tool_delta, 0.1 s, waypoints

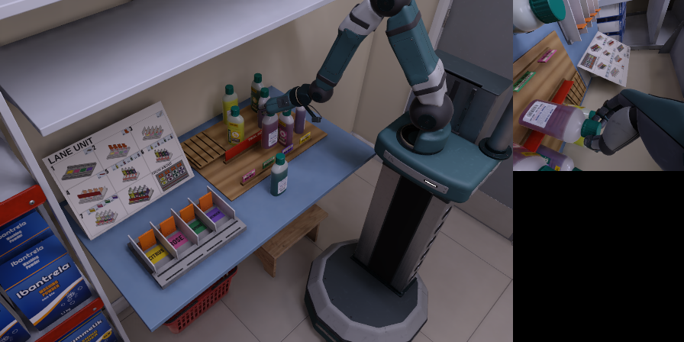R 58 938 1190, -21 69 69, -96 0 -29, 26, tips 15 26 124, 21 66 126, 4 66 125. Base. Camera 2022, 1 72 69, 100 -1 0

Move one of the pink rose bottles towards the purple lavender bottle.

R446495514506500506485t501518495i499489497m501494497 B500500500
